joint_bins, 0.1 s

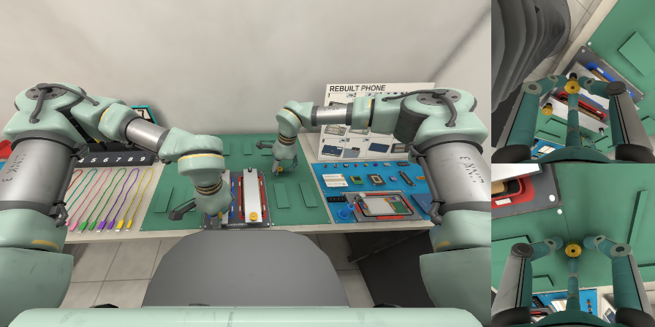R joints 97 27 -113 91 -108 83 -104, 531 -139 15, 0 -1 -100, 79 -61 0, 38, tips 0 -27 146, 23 14 146, -23 13 146. L joints 97 25 -99 138 -120 97 151, 311 80 73, 0 0 -100, 37 93 0, 20, tips 0 17 146, 16 -9 146, -15 -9 146. Torso joints 293. Base. Head 0 48. Camera 105 0 523, 67 0 -75, 0 -100 0

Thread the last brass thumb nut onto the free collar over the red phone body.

128 128 128 128 128 128 128 68 128 128 128 128 128 128 128 128 128 128 128 128 128 128 128 128 9 128 128 128 128 128 128 128 128 128 128 128 128 128 128 128
